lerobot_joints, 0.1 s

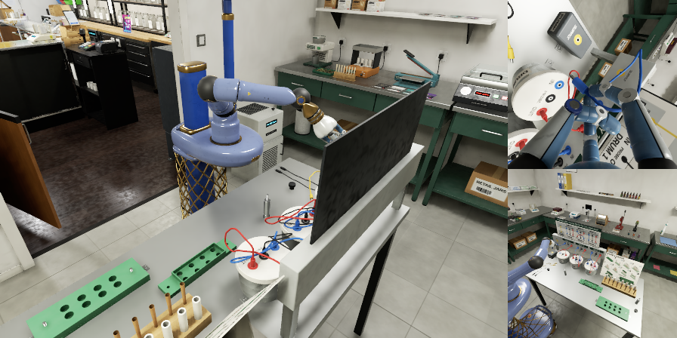R joints -120 -60 -90 101 -68 40 28, 657 39 256, 60 38 -71, 73 11 67, 14, tips 0 28 100, 8 -2 142, -8 -1 142. Torso joints 579. Base. Camera 1104 -984 794, -56 65 -51, 75 66 2
{"j1.pos": -119.8, "j2.pos": -59.8, "j3.pos": -90.4, "j4.pos": 100.9, "j5.pos": -67.9, "j6.pos": 39.7, "j7.pos": 28.2, "grip.pos": 10, "thumb_x.pos": 0.0, "thumb_y.pos": 28.4, "thumb_z.pos": 100.2, "index_x.pos": 8.5, "index_y.pos": -1.7, "index_z.pos": 141.5, "middle_x.pos": -8.0, "middle_y.pos": -1.3, "middle_z.pos": 141.6, "t1.pos": 579.1, "forward.pos": 0.0, "left.pos": 0.0, "turn_left.pos": 0.0}

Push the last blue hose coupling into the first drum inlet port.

{"j1.pos": -119.3, "j2.pos": -60.1, "j3.pos": -96.5, "j4.pos": 102.1, "j5.pos": -80.8, "j6.pos": 28.8, "j7.pos": 27.3, "grip.pos": 8, "thumb_x.pos": 0.0, "thumb_y.pos": 28.3, "thumb_z.pos": 100.3, "index_x.pos": -4.7, "index_y.pos": -3.7, "index_z.pos": 134.3, "middle_x.pos": 5.4, "middle_y.pos": -3.0, "middle_z.pos": 134.3, "t1.pos": 579.9, "forward.pos": 0.1, "left.pos": 0.0, "turn_left.pos": 0.0}
